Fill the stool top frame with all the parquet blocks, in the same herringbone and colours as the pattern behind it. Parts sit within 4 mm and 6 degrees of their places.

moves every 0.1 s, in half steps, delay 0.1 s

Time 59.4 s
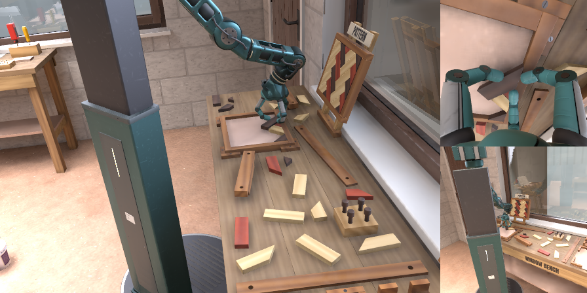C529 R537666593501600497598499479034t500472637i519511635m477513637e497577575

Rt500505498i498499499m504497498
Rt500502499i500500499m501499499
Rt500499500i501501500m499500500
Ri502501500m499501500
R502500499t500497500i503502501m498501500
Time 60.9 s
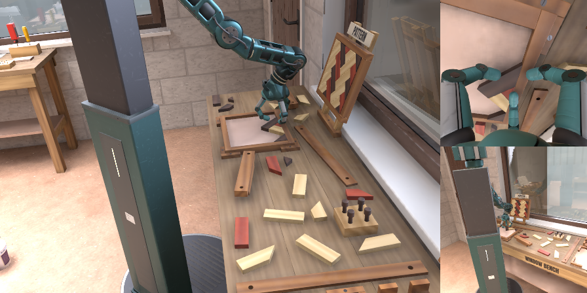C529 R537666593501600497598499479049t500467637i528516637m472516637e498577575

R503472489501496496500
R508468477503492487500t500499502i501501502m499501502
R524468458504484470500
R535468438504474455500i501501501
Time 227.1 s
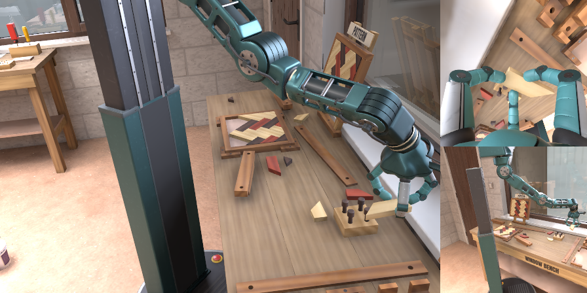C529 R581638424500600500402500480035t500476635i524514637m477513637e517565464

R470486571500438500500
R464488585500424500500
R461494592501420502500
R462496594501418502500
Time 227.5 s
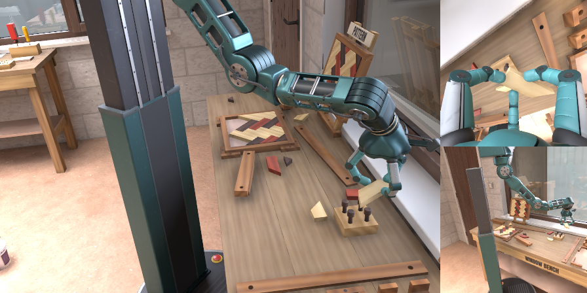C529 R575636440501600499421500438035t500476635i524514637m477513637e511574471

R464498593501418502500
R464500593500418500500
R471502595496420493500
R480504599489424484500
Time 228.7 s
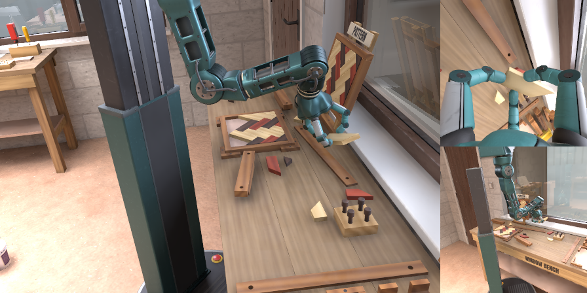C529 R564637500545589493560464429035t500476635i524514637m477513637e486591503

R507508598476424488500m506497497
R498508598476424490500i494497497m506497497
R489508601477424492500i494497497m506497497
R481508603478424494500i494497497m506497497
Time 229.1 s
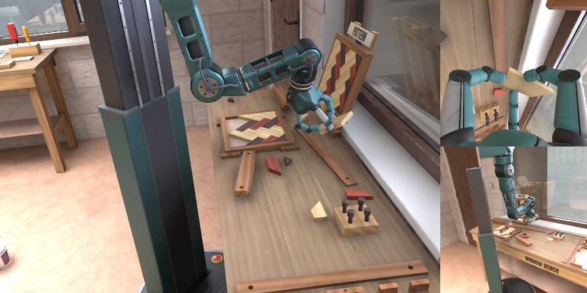C529 R565639521553584505583449478035t500476635i524514637m477513637e484592507

R473508603478422494500i494497497m506497497
R466508601478422496500i494497497m506497497
R457510599478422496500i494497497m506497497
R452512596478422496500i494497497m506497497
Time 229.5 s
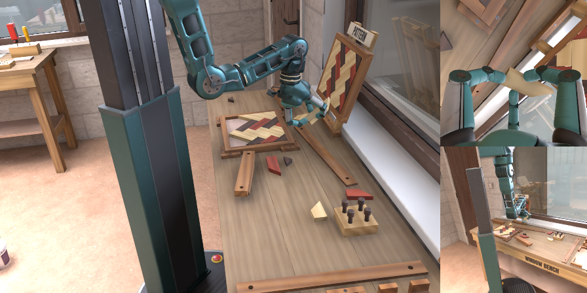C529 R558640543550584520578447533035t500476635i524514637m477513637e483592511

R443512593479422498500t500501500i494497497m506497497
R435510589479422498500i494497497m506497497
R429512582477422498500i494497497m506497497
R425514575475424501500i494497497m506497497
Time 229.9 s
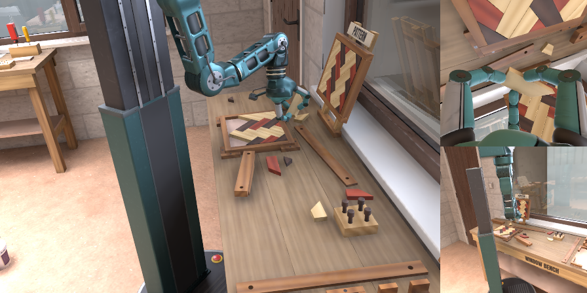C529 R546643562537588531544454577035t500476635i524514637m477513637e482592515

R421514566473424501500i494497497m506497497
R417514560473424501500i494497497m506497497
R422516563470424504500i494497497m506497497
R430518567467428509500i494497497m506497497
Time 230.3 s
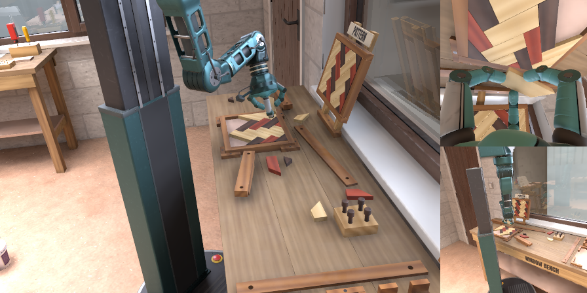C529 R528646576520594528495472596035t500476635i524514637m477513637e480591520

R432518569462432513500i494497497m506497497
R431520567460434513500i494497497m506497497
R441522564468436511500i494497497m506497497
R452526559479442506500i494497497m506497497
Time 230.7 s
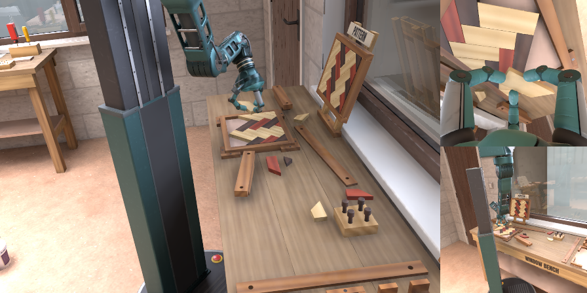C529 R514651589503600507450496586035t500476635i524514637m477513637e481587536

R466530549488452503500i494497497m506497497
R479530537496464501500i494497497m506497497
R491524521501480502500i494497497m506497497
R498516509502492499500i494497497m506497497
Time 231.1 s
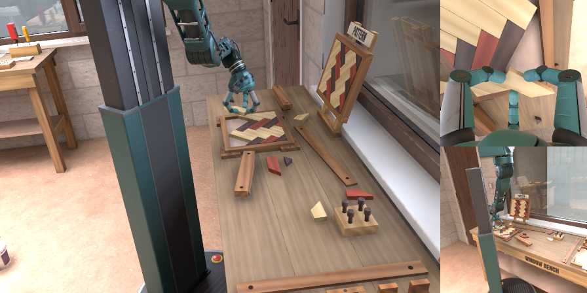C529 R507657599500600499425501566035t500476635i524514637m477513637e480581549

R501508502i494497497m506497497
R501502502502500499500i494497497m506497497
Ri494498497m506497497
Rm506497497
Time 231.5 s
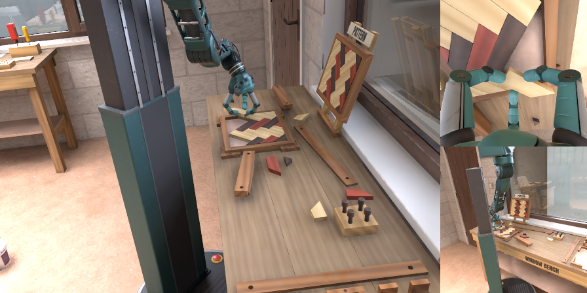C529 R507658600500600500424500565035t500476635i524514637m477513637e480580550

Rm506497497
Rm506497497
Rm506497497
Ri494498497m506497497
Ri494498497m506497497
Ri494498497m506498497
Ri494498497
Ri494498497
Ri494498497
Ri494498497
Ri494498497m506498497
Ri494498497m506498497
R499506498i494498497m506498497
R501512498i494498497m506498497
R501516498i494498497m506498497
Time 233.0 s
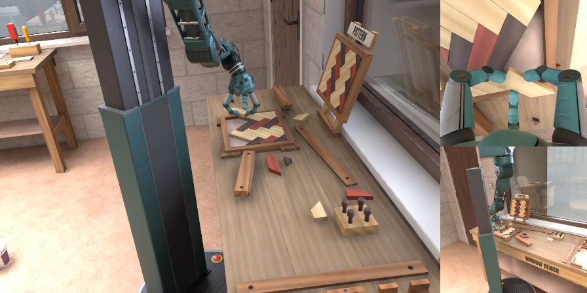C529 R507659599500600500424500565035t500476635i524514637m477513637e480580550

R502516499502500501500i494498497m506498497
R500514500i494498497m506498497
R500512500i494498497m506498497
R500510500i494498497m506498497
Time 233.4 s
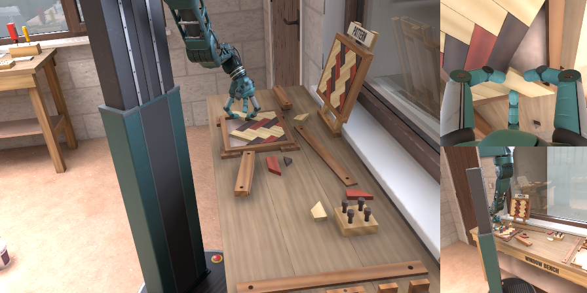C529 R507662599499600501424499565035t500476635i524514637m477513637e480580550

R500508500i494498497m506498497
R502506499i494498497m506498497
R504502499i494498497m506498497
Ri494498497m506498497
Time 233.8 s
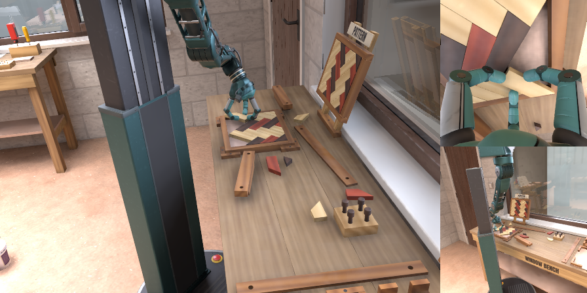C529 R508664599499600501424499565035t500476635i524514637m477513637e481579552

R503500497i494498497m506498497
R504502499499500498500i494498497m506498497
R502504499t500501499i494498497m506498497
R498504501499500498500i494498497m506498497
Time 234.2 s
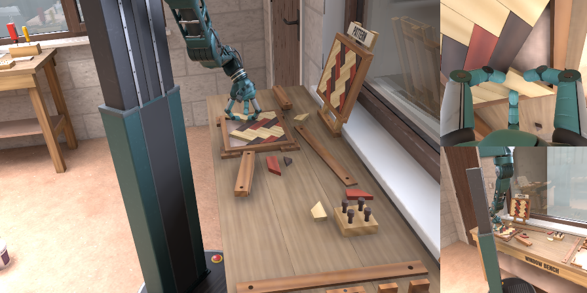C529 R508664599500600501424499565035t500476635i524514637m477513637e481579552

R498504501499500498500i494498497m506498497
R499504502499500498500i494498497m506498497
R501504502i494498497m506498497
R503502503i494498497m506498497
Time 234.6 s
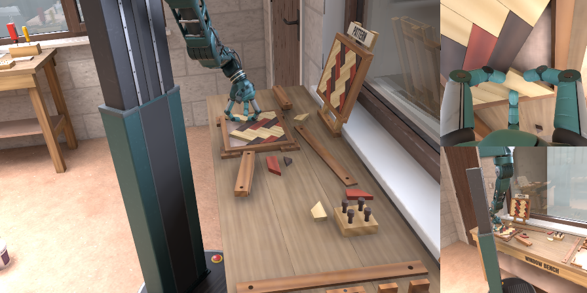C529 R508665599501600500424501565035t500476635i524514637m477513637e481578553

R506502500i494498497m506498497
Ri494498497m506498497
Ri496498498m505498498
Rt500500501i498499499m502499499
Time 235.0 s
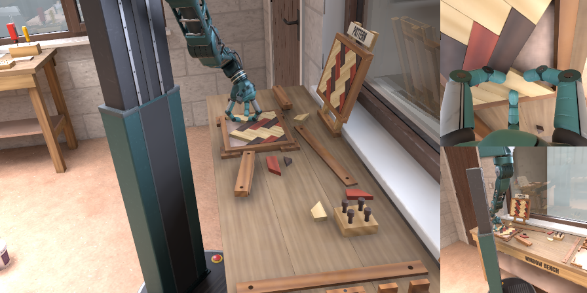C529 R509666599501600500424501565035t500476635i524514637m477513637e481578554

Rt500499500i501500500m499500500
Rt500498500i501501500m499501500
Rt500497500i502501500m498501500
Rt500495500i503502500m496502500
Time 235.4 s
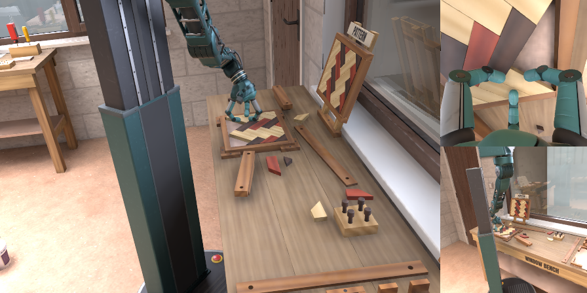C529 R509666599501600500424501565037t500475635i525514637m476514637e481578554

Rt500494502i504502501m495503501
Ri503502500m496502500
Rt500497501
R500500500m498501500
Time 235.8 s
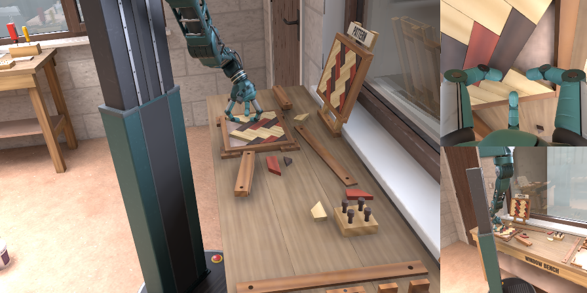C529 R509666599501600500424501565047t500469637i528516637m472516637e481578554

Rt500499500
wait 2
Rt500499500
hold
Rm501500500
hold
R500498500
R500490500
R501482498
R503470489
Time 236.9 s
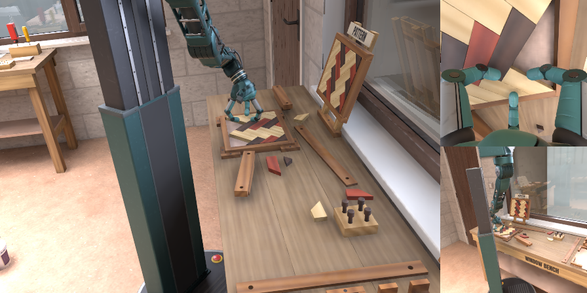C529 R509665600501600500424501565049t500467637i529517637m472516637e481578553

R504462478500498500500t500503500i497499500m502499500
R510454454500496500500i496498499m503498499
R516450431500494500500t500502500i498499500m501499500
R522454407500490500500t500502499i496498498m504498498
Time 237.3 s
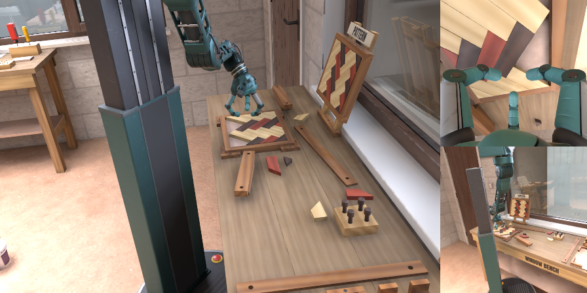C529 R510657595501600500423501564045t500469637i527516637m473515637e480584544

R524464392498488501500t500505497i492496496m508496496
R526476385498488501500t500500499i499500500m501499500
R527484382498488501500t500498501i503502501m497502501
R529494382498488501500m495503502
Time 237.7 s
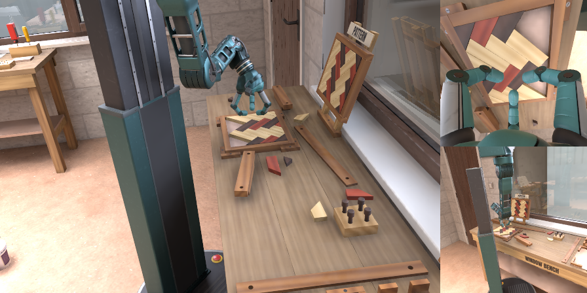C529 R515649574501600500418500558035t500473635i522512634m478512634e476591522

R529502382500490500500
R527512382500490500500
R526522385498488501500
R521532398498490499500
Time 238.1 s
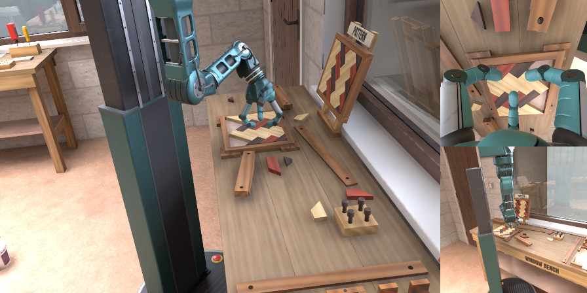C529 R521649549500600501414500551044t500470637i526515636m474515636e468593504

R520540416499492498500
R514544440499494498500
R509544464
R503534482
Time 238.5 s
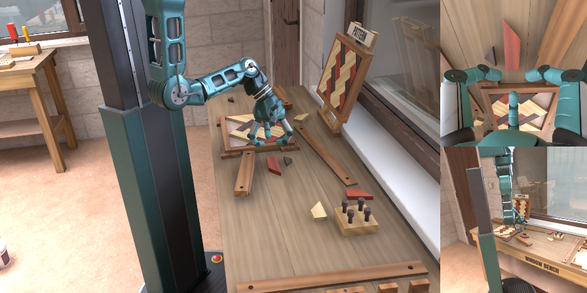C529 R525657531500600500411499546044t500470637i526515636m474515636e459592497

R502520493500498500500
R502508499
hold
R500500500
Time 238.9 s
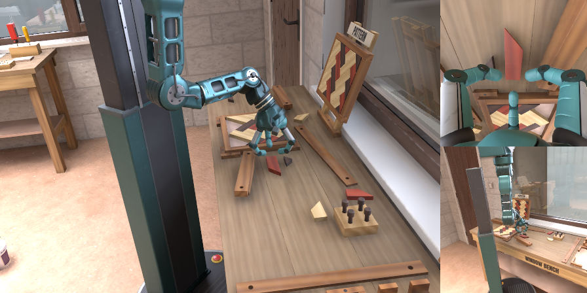C529 R526662529499600500410499544044t500470637i526515636m474515636e458592497

hold
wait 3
R500508500500502500500
R501518502500504500500
R501526502500504500500
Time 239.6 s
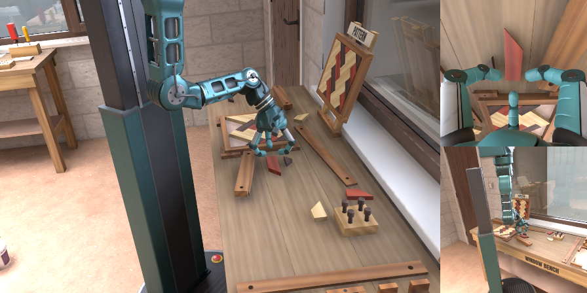C529 R526663529500600500411500545044t500470637i526515636m474515636e458592497

R502530501500504500500
R500528500
R500522500
R500514500
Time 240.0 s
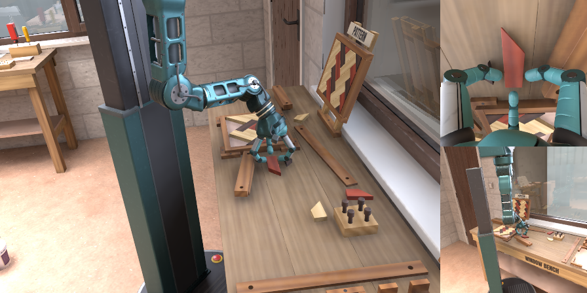C529 R526669529499600500412500547044t500470637i526515636m474515636e460592499

hold
R500502500
Ri498499500m502499500
Rt500503500i496498500m504498500
hold
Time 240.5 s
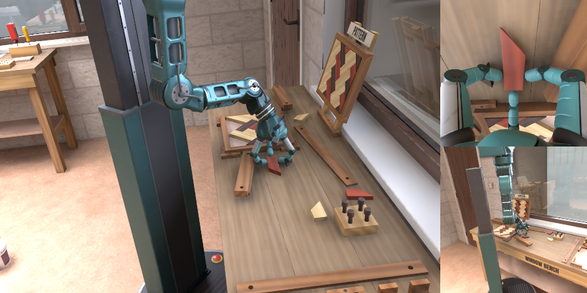C529 R526670529500600500412500547043t500470636i526515636m474515636e461592499

Rt500506500i496498500m504498500
Ri496498500m504498500
Rt500499499i501500500m504498500
Rt500501498i497498498m501499499
Rt500502498i495497497m502499498
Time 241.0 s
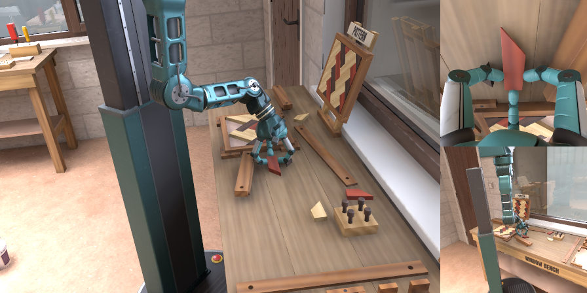C529 R526670529500600500412500547036t500473637i524514637m479512636e461592499

R500498500t500502499i497498498
R501486502m501500500
R499472504500502500500
R494456516500506500500
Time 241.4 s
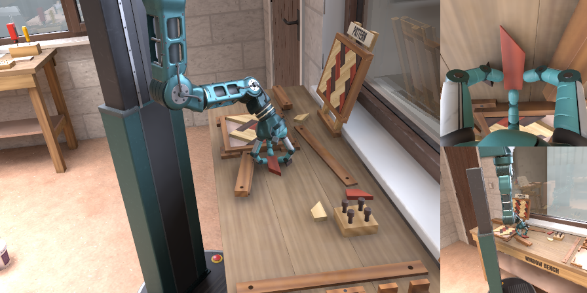C529 R526669529500600500412500547035t500472636i523513636m480512635e460592499

R488442530500510500500
R478436556502518499500
R472440578502526499500
R466452595502532501500i496498498
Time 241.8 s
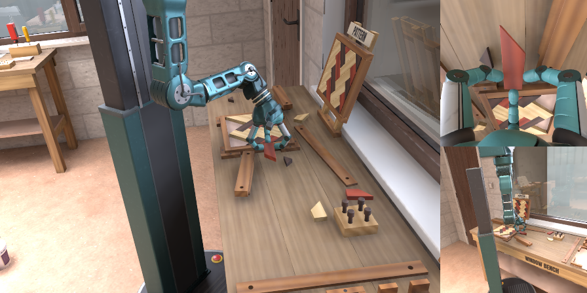C529 R523658535500600500416500554035t500472636i523513636m480512636e462592498

R464462603503534503500t500503498
R464476608505534503500
R464486608508530500500
R466494609512526499500
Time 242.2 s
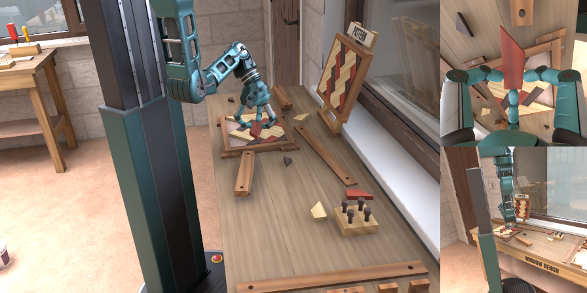C529 R516650556501600503430498572035t500472636i523513636m480512636e471593509

R470502608515524500500
R470510608515526502500
R468518602514528504500
R468526586506530507500
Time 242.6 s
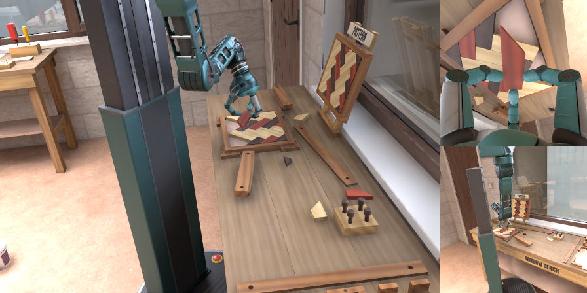C529 R509650579503599512445492583035t500472636i523513636m480512636e476591524

R472530562496528507500
R478526531490522507500
R486520510487516506500
R493516498
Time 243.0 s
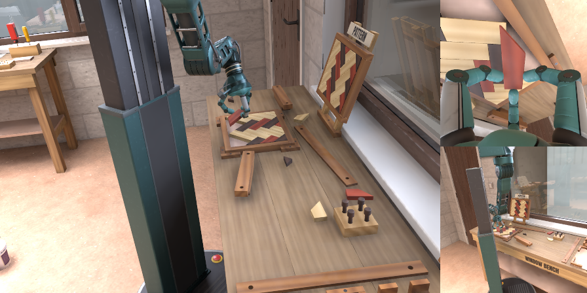C529 R503656592501600510463491592035t500472636i523513636m480512636e479585540

R498512499496504501500
hold
hold
hold
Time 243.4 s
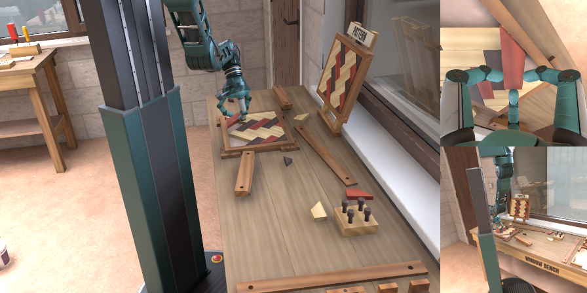C529 R502658592500600506467495594035t500472636i523513636m480512636e480584544

R499500498
hold
hold
hold
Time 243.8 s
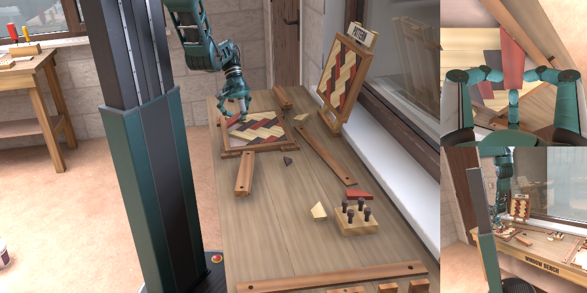C529 R502658592500600506467495594035t500472636i523513636m480512636e480584544

R499506502498498501500
R499512502496498499500
R499516502493498498500
R499516502495498497500
R501514502498498499500
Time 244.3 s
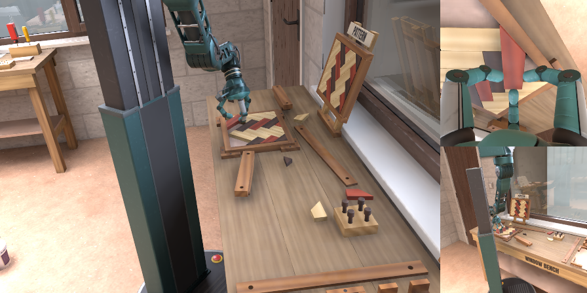C529 R502661592501600503466498594035t500472636i523513636m480512636e480582546

R500512500
R500510500
R500508500
R502504499
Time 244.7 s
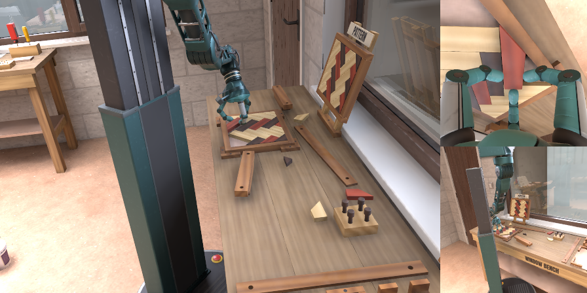C529 R502663593501600502465499594035t500472636i523513636m480512636e480581549

R504502499
R504502499
R504500499
R502500499499500498500
